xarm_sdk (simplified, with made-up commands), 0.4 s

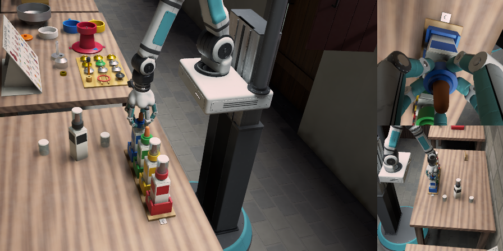R 372 83 184, 0 0 -100, -75 67 0, 38, tips 0 -26 146, 25 -8 146, 17 22 147, -16 23 146, -26 -7 146. Base. Camera 737 1358 1093, -34 -75 -56, -94 34 11
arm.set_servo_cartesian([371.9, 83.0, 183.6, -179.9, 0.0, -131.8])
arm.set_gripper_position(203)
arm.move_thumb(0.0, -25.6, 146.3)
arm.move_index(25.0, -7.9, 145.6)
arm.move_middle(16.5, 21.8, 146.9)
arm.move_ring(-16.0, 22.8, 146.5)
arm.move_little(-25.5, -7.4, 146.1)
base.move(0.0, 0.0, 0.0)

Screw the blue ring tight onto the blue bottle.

arm.set_servo_cartesian([371.0, 83.2, 181.0, -179.8, 0.0, -180.2])
arm.set_gripper_position(125)
arm.move_thumb(0.0, -9.8, 138.9)
arm.move_index(6.3, -1.2, 135.8)
arm.move_middle(0.5, 3.7, 134.9)
arm.move_ring(-1.6, 4.3, 135.5)
arm.move_little(-5.5, -0.2, 136.2)
base.move(0.0, 0.1, 0.0)
